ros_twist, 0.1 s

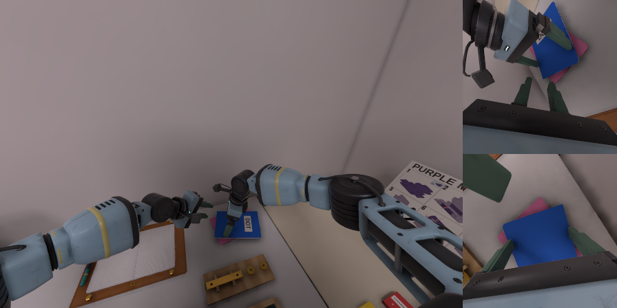R 619 -159 28, 11 25 -96, 92 -40 0, 110. L 629 -79 100, 33 -69 -64, -28 58 -77, 32. Base. Camera 170 -28 596, 83 -27 -49, -31 -95 0

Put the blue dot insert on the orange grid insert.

right_twist: {linear: {x: 0.020, y: -0.004, z: 0.000}, angular: {x: -0.07, y: 0.02, z: -0.68}}
right_gripper: {position: 0.110}
left_twist: {linear: {x: 0.000, y: 0.000, z: 0.000}, angular: {x: 0.00, y: 0.00, z: 0.00}}
left_gripper: {position: 0.032}
cmd_vel: {linear: {x: 0.000, y: 0.000}, angular: {z: 0.00}}
